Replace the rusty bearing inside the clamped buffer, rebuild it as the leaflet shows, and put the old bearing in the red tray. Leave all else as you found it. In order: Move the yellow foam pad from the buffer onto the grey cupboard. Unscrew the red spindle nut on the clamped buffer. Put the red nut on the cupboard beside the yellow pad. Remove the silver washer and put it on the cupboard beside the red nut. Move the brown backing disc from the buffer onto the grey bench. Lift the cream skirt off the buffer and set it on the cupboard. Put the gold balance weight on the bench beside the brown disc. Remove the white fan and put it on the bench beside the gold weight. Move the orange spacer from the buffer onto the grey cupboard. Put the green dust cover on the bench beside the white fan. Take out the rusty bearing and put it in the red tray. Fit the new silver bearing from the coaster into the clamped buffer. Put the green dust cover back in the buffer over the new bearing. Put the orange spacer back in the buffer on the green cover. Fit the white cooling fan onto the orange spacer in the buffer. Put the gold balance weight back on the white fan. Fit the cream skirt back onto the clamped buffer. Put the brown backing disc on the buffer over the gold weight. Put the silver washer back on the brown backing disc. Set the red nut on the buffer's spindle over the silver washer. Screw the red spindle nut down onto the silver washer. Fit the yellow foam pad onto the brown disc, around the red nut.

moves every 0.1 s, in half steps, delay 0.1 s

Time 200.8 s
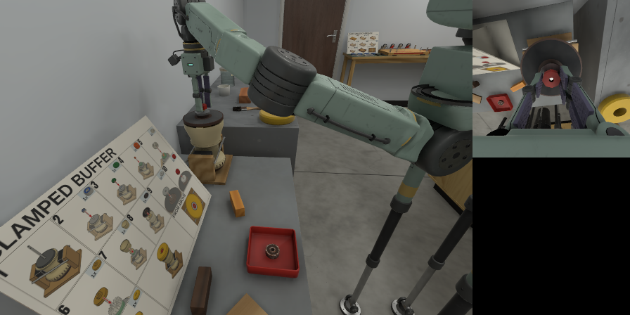C532 R471557421500600500536500593029e519527351

R499500503500606500500
R501500502500608500500
R502500504500606500500
R502500504500608500500
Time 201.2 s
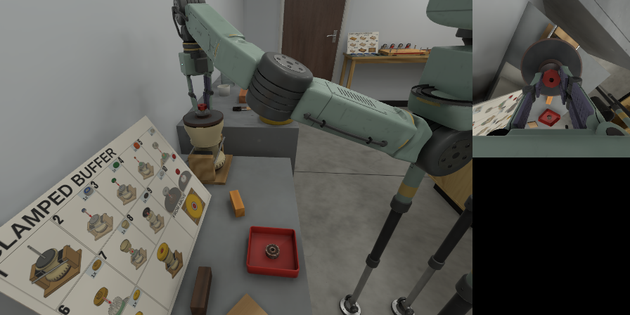C532 R471557421500600500592500539029e518529352

R502500504500608500500e499500503
R502500504500604500500e503492501
R502500504500606500500
R502500504500606500500
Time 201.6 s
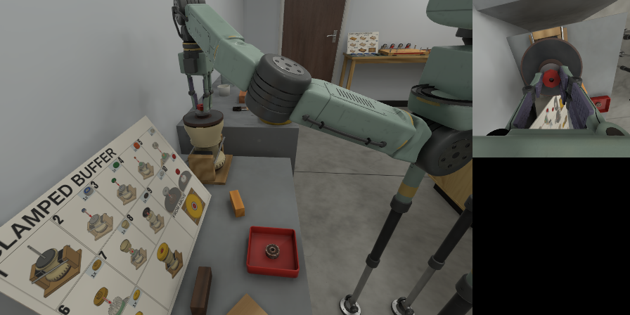C532 R471557421500600500592500461029e518529352

R503500503500608500500
R503500503500608500500
R503500501499608498500e506490498
R503500501499604498500
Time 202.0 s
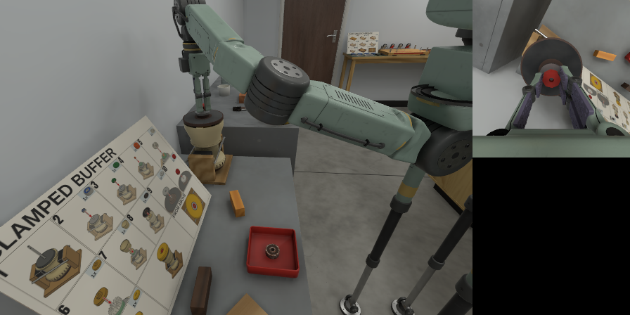C532 R471557422500600500535500406029e517531352

R503500501500606500500
R503500501499606498500
R503500501499600498500
R503500501500564500500
